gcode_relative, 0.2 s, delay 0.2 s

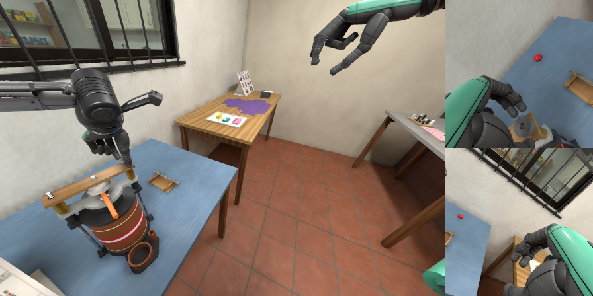R 434 -374 548, 28 20 -94, 77 54 35, 30, tips 15 24 124, 24 69 126, 6 69 125, -10 40 66, -22 39 59. L 536 116 301, 1 -1 -100, -87 -49 0, 38, tips 15 -20 124, 24 -73 126, 6 -73 126, -10 -40 66, -21 -39 59. Base. Head -19 27. Camera 145 -29 569, 78 -29 -56, -32 -95 4

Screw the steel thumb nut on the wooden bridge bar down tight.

T2 G91 G1 X-1.5 Y-0.6 Z-0.6 A-0.1 B0.0 C19.9 S37.9
